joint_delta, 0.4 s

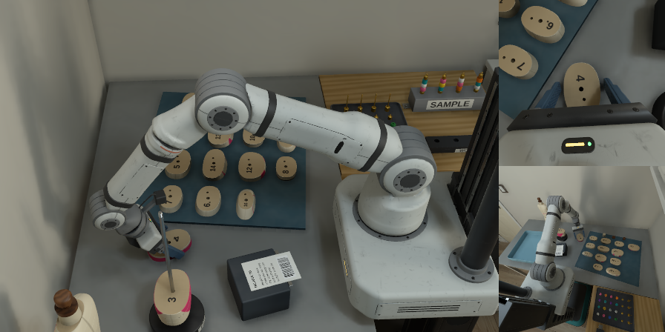R joints -2 59 84 -15 69 -17, 564 -39 22, -50 -26 -83, -48 88 1, 83. Torso joints 538. Base. Camera 404 871 1153, -2 -72 -70, -100 4 0

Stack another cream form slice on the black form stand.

R483577386477664507500
